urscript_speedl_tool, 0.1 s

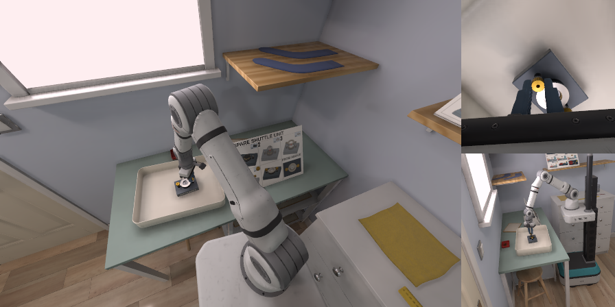R -214 756 499, -1 100 0, -22 0 -97, 18. Base. Head -14 48. Camera 828, 0 74 67, 100 0 0

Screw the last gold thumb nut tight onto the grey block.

speedl(in_tool([0.000, 0.000, 0.000, -0.04, 0.01, 1.08]), a=5)
rq_move(179)
set_base([0.000, 0.000, 0.00])
set_head([0.00, 0.00])
